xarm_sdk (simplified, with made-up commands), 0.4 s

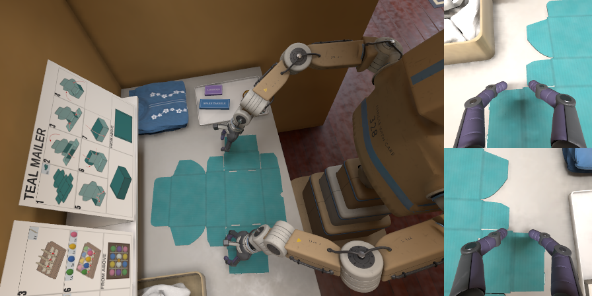R 608 -214 879, 41 -4 -91, -9 -100 0, 37, tips 0 -27 146, 0 27 147. L 646 223 878, 57 -5 -82, -9 -100 0, 37, tips 0 27 146, 0 -27 147. Base. Camera 587 362 1942, 2 -46 -89, -99 12 -9
right.set_servo_cartesian([607.7, -213.9, 878.7, 179.9, -24.6, -5.2])
right.set_gripper_position(250)
right.move_thumb(0.0, -27.2, 146.1)
right.move_index(0.0, 26.6, 146.5)
left.set_servo_cartesian([646.5, 223.0, 877.8, 179.9, -34.6, -4.8])
left.set_gripper_position(251)
left.move_thumb(0.0, 26.9, 145.6)
left.move_index(0.0, -26.9, 146.6)
base.move(0.0, 0.0, 0.0)

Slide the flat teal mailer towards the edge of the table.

right.set_servo_cartesian([620.0, -225.9, 832.9, 180.0, -25.1, -5.1])
right.set_gripper_position(256)
right.move_thumb(0.0, -27.5, 146.4)
right.move_index(0.0, 27.3, 146.6)
left.set_servo_cartesian([661.4, 234.1, 832.6, 180.3, -34.9, -5.5])
left.set_gripper_position(254)
left.move_thumb(0.0, 27.1, 145.6)
left.move_index(0.0, -27.2, 146.7)
base.move(0.0, -0.1, 0.0)
